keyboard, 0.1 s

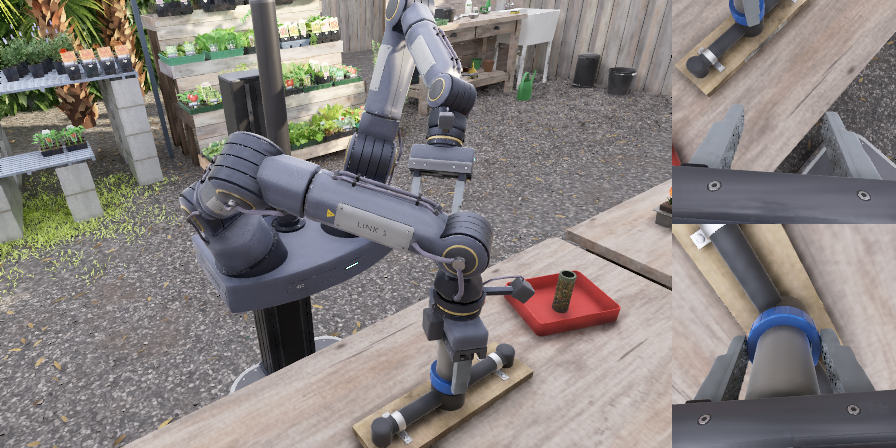R 148 544 496, 0 100 0, 12 0 -99, 56. L 156 401 728, -21 79 -58, -94 0 34, 62. Base. Camera 622, -3 49 87, 100 5 0

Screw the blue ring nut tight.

R> z22
